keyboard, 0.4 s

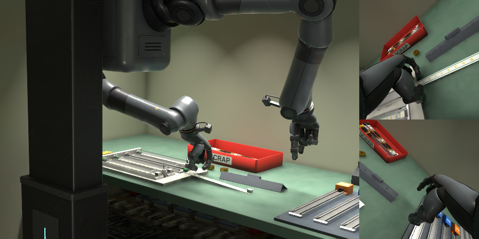R 357 338 1502, -1 100 -1, 52 1 85, 46, tips 17 4 122, 27 89 124, 6 44 75, -13 40 66. L 70 439 1651, -9 99 -7, -53 -10 -84, 16, tips 17 -24 107, 26 -68 109, 6 -44 74, -13 -40 66. Base. Camera 1331, 0 16 99, 100 -2 0

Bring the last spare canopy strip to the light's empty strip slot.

L> d10 r25 s12 i2
